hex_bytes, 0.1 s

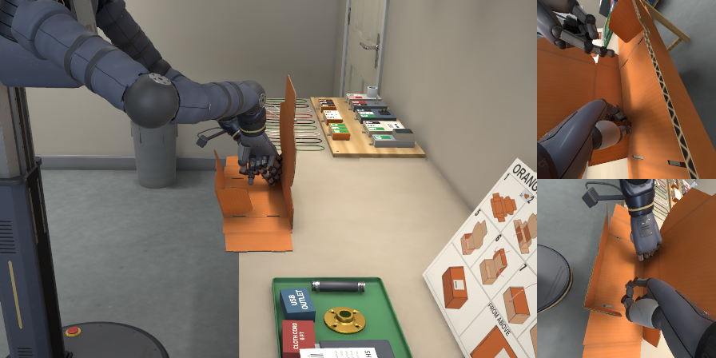R -37 571 1297, -13 93 -33, 34 36 87, 0, tips 32 78 94, 29 109 121, 5 40 64, -10 38 59, -22 38 54. L 16 647 1503, 43 87 24, -48 -1 87, 0, tips 17 -57 121, 19 -71 124, 1 -58 130, -12 -54 121, -23 -56 109. Base. Camera 1505, 1 40 92, 100 -3 0

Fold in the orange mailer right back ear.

793730836764875874FFF800800800800800800800800800800800800800800800800800800800800800FFF800800800800800800800800800800800800800800800800800800
